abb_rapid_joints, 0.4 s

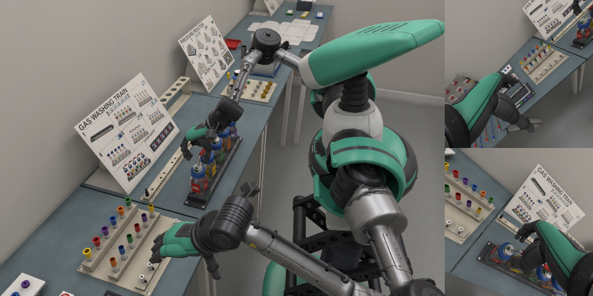R joints 117 29 -105 115 65 -82 99, 480 -23 181, 0 0 -100, 99 -17 0, 42, tips 15 19 124, 24 75 125, 7 76 125, -10 40 66, -21 39 60. L joints 110 107 -76 116 105 -79 -8, 378 433 298, -1 0 -100, -94 34 1, 96, tips 15 12 123, 21 -106 124, 4 -106 125, -13 -107 122, -28 -104 102. Torso joints 239. Base. Camera 231 828 908, 15 -77 -62, -98 -18 -2
T_ROB_R: MoveAbsJ [116.7,28.7,-105.1,115.2,65.4,-81.9,99.3], vmax, fine, tool0;
T_ROB_R: g_MoveTo 41.5;
T_ROB_R: Set_thumb [14.5,19.0,124.3];
T_ROB_R: Set_index [23.9,75.4,125.3];
T_ROB_R: Set_middle [6.6,75.6,125.3];
T_ROB_R: Set_ring [-9.6,40.3,65.8];
T_ROB_R: Set_little [-21.5,39.5,60.0];
T_ROB_L: MoveAbsJ [109.7,106.8,-75.6,116.0,104.5,-78.8,-8.3], vmax, fine, tool0;
T_ROB_L: g_MoveTo 96.0;
T_ROB_L: Set_thumb [15.1,12.0,123.1];
T_ROB_L: Set_index [21.1,-105.7,124.2];
T_ROB_L: Set_middle [4.0,-106.3,125.3];
T_ROB_L: Set_ring [-12.5,-106.8,121.6];
T_ROB_L: Set_little [-28.1,-104.4,102.2];
Set_torso [238.7];
Set_base [0.0,0.0,0.0];

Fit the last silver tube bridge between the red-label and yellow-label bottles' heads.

T_ROB_R: MoveAbsJ [112.8,27.8,-107.7,114.5,60.6,-80.4,102.0], vmax, fine, tool0;
T_ROB_R: g_MoveTo 41.8;
T_ROB_R: Set_thumb [14.7,18.7,124.3];
T_ROB_R: Set_index [23.9,75.7,125.2];
T_ROB_R: Set_middle [6.6,75.7,125.3];
T_ROB_R: Set_little [-21.0,39.3,59.6];
Set_base [0.0,0.1,0.0];
